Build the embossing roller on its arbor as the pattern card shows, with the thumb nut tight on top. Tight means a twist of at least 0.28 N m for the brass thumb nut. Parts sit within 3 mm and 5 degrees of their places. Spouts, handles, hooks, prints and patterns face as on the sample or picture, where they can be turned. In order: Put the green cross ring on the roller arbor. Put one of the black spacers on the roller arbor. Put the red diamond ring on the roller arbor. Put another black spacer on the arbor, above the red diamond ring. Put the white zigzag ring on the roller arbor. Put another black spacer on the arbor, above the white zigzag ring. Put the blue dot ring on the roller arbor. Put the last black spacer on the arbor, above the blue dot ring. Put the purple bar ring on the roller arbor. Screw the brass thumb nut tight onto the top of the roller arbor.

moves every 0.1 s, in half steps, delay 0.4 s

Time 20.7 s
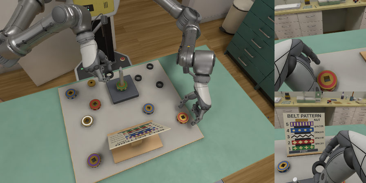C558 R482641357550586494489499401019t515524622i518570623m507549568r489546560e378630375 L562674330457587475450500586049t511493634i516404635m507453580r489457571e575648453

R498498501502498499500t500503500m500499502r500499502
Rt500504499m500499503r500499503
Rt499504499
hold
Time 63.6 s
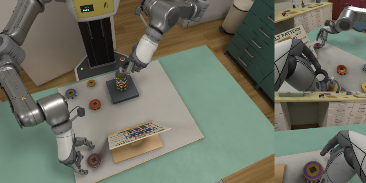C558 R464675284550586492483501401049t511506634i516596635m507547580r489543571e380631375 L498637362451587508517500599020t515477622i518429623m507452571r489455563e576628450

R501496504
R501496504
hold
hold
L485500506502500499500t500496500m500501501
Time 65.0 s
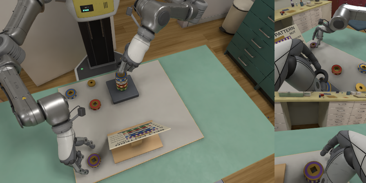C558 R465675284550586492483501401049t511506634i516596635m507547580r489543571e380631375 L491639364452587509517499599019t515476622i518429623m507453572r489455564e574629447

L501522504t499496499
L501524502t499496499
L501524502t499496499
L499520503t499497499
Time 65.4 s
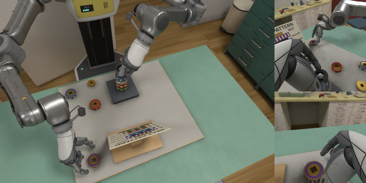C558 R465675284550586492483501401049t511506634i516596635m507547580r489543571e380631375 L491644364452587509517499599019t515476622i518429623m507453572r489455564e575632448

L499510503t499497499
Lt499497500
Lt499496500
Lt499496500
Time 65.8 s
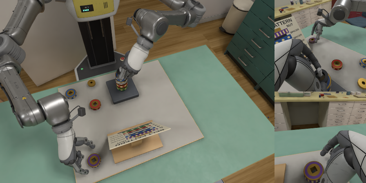C558 R465675284550586492483501401049t511506634i516596635m507547580r489543571e380631375 L491649364452587509517499599019t515476622i518429623m507453572r489455564e575635449

R501500502t500501500i500498499 Lt499497499i500503499
R507512502t501504497i500495496 L501498502500502500500t500499500i500501500
R513524501498502501500i500494495 Lt500501500i500499500
R515526501t501505495i500495495
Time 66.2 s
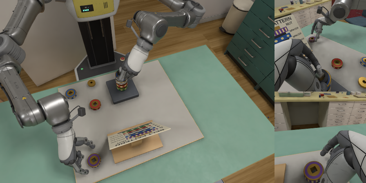C558 R465675284550586492483501401049t511506634i516596635m507547580r489543571e380631375 L490651364452587509517499599019t515476622i518429623m507453572r489455564e575636449

R513522501t501505495i500496495 Lt500501500i500499500
R509514501t501504495i500496495 Lt500501500i500499500
R505508502t501504495i500496495 L501494504t500503500i500497500
R503504501t501504496i500495497 L507480502t499506503i499492500m500500502r500501502
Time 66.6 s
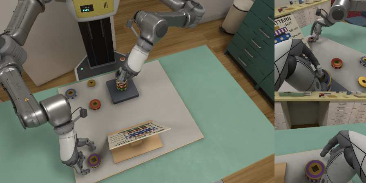C558 R466677284550586492483500401043t512510632i516590632m507547580r489543571e382632375 L491651364452587510518499598020t515477622i518428624m507453572r489455564e575636449

R503502501t501503497i500495499 L518466502t498508506i499488504m500500505r500501505
Rt500502499i500496500 L546458508t498508506i499489505m500500506r500501505
Rt499499503i500499500 L569464523t499505503m500500505r500501504
Rt500503503i501497499m500500499r500500499 L565490555t500501500r500501503
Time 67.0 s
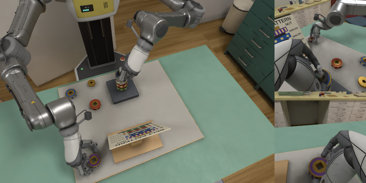C558 R468681284549586491483500402033t514516624i516583624m507547580r489543571e385634375 L491650364452587510518499598024t515479622i518425624m507453572r489455564e575635449

Rt500507502i501494498m500500496r500500497 L544518582t501498498
Rt500508500i501492497r500500497 L519538596m500500501
R501498504t500507499i501491498m500500497r500500497 L503546599
R500484504t500508498m500500497r500500497 L495548596503500501500
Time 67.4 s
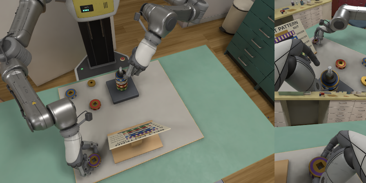C558 R469682283550586491483500402031t514517624i516581624m507547580r489543571e385634375 L501643367452587509517499598039t513488629i516413628m507453579r489456570e582632457

R500466511500496500500t500508498m500500497r500500497 L495544589
R499448532498486501500t500508498m500500497r500501497 L494532570e518506553
R497442555498474501500t500508498m500500497r500501497 L495522549e511502536
R494446570500466500500 L496510525e503502514
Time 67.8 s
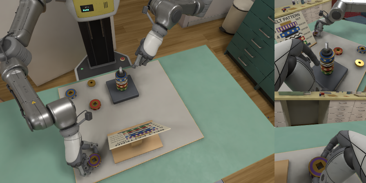C558 R469681284549587491483500402029t514518625i517580623m507547576r489543568e385634375 L505650385452587509517499599036t513486627i516413629m507453580r489457571e588635470

R496454576502462499500t500508499m500500497r500501497
R499458577502462499500
R499456577502460499500t500508499m500501497r500501498e463510510
R500454579501460497500
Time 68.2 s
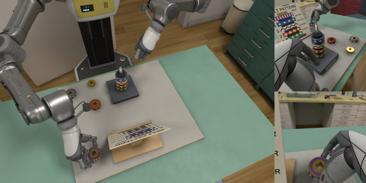C558 R469672292549587497495499400029t514518624i517579624m507547572r489544563e376630375 L505658400451587509517499599037t513486627i516413629m507453580r489457571e593638484

R504454580501460497500
R510454577502462499500
R517456575502462499500
R523454573500460500500
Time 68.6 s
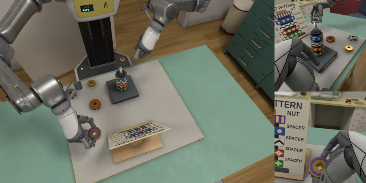C558 R469664306548587509519499402029t514518625i517579624m507548569r489545561e368630377 L505658400451587510517498598037t513486627i516413629m507453580r489457571e593638484

R527456573500460500500
R534454573502460499500
R537454571502460499500
R541454570502462499500
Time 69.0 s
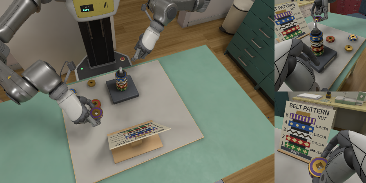C558 R471655325544587524548499412029t514518625i517579624m507548568r489545561e364630378 L505658400451587510517498598037t513486627i516413629m507453580r489457571e593638483

R541456570500462500500
R540456568500462500500
R537460563502466499500
R527468550502474499500
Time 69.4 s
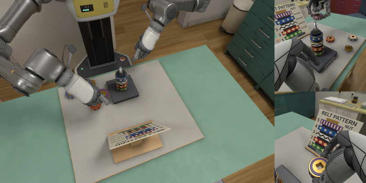C558 R478646340535587535571500430029t514518625i517579624m507548568r489545561e370629376 L505658400451587510517498598037t513486627i516413629m507453580r489457571e593638483

R518478536500482500500
R507486519500490500500
hold
hold
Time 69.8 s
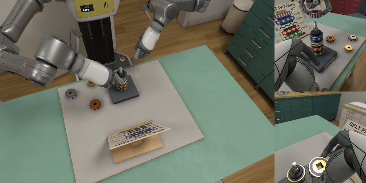C558 R486638354525587543587500450029t514518625i517579624m507548568r489545561e378627375 L505658400451587510517498598037t513486627i516413629m507453580r489457571e593638483

hold
hold
hold
R498498501
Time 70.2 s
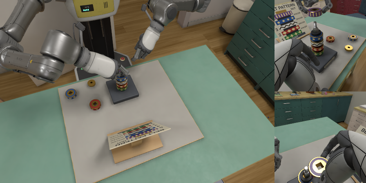C558 R488636357522587544590500456029t514518625i517579624m507548568r489545561e380626374 L505658400451587510517498598037t513486627i516413629m507453580r489457571e593638483

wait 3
R504498518502498499500t501508498i501493499r500501500
R512500532
R517502539502498499500
R515504535502498499500
R509512524502498499500
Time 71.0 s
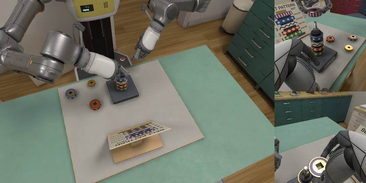C558 R488636358522586545590500456029t514518624i517579624m507548568r489546560e381627374 L505658400451587510517498598037t513486627i516413629m507453580r489457571e593638483

R502516510
R499520503
R498522501
R499524503
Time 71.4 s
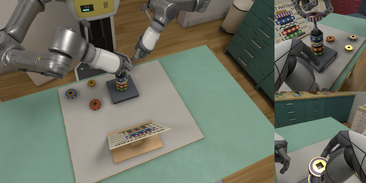C558 R491638364522586546590500457029t514519624i517580624m507548568r489546561e381628374 L505658400451587510517498598037t513486627i516413629m507453580r489457571e593638483

R499524503
R498522501
R496518501
R496510501
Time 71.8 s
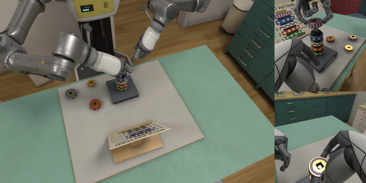C558 R492644365522586547590500457029t514519624i517580624m507548568r489546561e381632375 L505658400451587510517498598037t513486627i516413629m507453580r489457571e593638483

R499502503
hold
hold
hold
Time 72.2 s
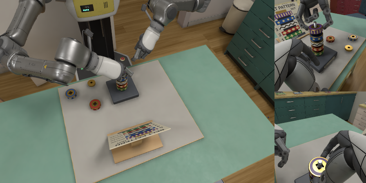C558 R492648365522586547590501457029t514519624i517580624m507548568r489546561e380634375 L505658400451587510517498598037t513486627i516413629m507453580r489457571e593638483

Lt499502502i501496502m499500504
Lt498509506i503488506m498495524
Lt497517507i506481507m498470547
Lt497519504i507485504m501443546
Li504493501m501447527
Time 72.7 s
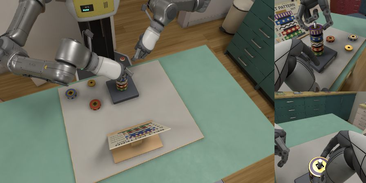C558 R492648365522586547590500457029t514519624i517580624m507548568r489546561e380634375 L505658400451587510517498598037t513486627i516412629m507453580r489457571e593638483

Lt499507499i503495499m501464507
Lm501485500
hold
Rt501506499i501494498 L496498501499498498500t500498500i501501500m500502499
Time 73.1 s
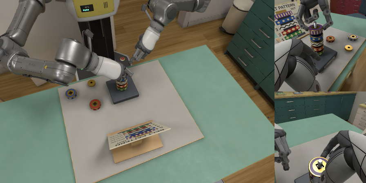C558 R492648365522586547590500457029t514519624i517580624m507548568r489546561e380634375 L505658400451587510517498598079t510503634i522392636m506424629r489457571e593638483

Rt500502500i500498500 L491496499t501494501i500505501m500507500
R498498501500502500500t500500501i500501500 L483494494499498496500t501492500i500508500m500510500
Rt500499501 L472492487499496492500t502491500i500509500m500510500
Rt500499501i500501500 L459488481500496489500t502490500i500510500m500510500
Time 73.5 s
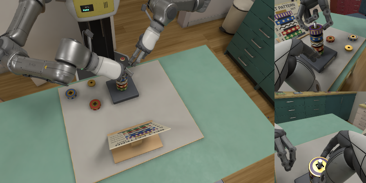C558 R492648365522586547590500457029t514519624i517580624m507548568r489546561e380634375 L505658400451587510517498599104t509510633i525388635m507388635r489457571e593638483

Rt500499502i500501500 L446484475499494485500t502490500i500510500m500510500
R496494501t499496504i500503500 L435482469497492482500t502490500i500510500m500511500
R494480496t498493506i499508505m500499504r500499503 L419484460498488477500t501495500i500509500m500505500
R488464485500504500500t498492506i500508507m500499507r500498506 L403490453496486474500t501496500i500504500m500504500
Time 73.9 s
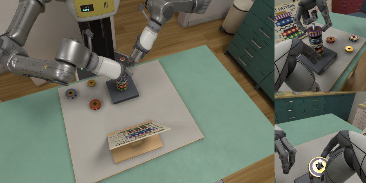C558 R492648365522586547590500456032t514517625i516581624m507548568r489546561e380634375 L502657398454588509515498599087t510501634i525397636m507399635r489457571e591638479

R476458458500514500500t499497503i500507506m500498508r500497507 L396502449496486472500i500500499m500501500
R461462431500524500500t500499500m500500507r500499506 L396512449498486471500t500493500i500502500m500504500r500500499
R456478412500532500500t500502498i500501501m500500505r500499504 L398526451498486471500t500498500i500501500m500501500r500500501
R458498405500536500500r500500503 L403538453496488472500t500497500i500503500m500502500r499500500
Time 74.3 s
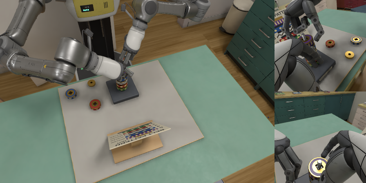C558 R491646364522586547590501456038t513512629i516585626m507548569r489546561e380633375 L489654391465594506509497600063t512489634i525410636m507411635r489457571e581635458

R462512405500536500500 L416548459495488476500t500501500i501500500m500499500r500500501
R468516414500534500500 L432552466497490480500t500501500
R478514436498526501500m500500501 L459548481498494488500i500499500e439512474
R487510460498518501500 L483540494498498494500e476516492
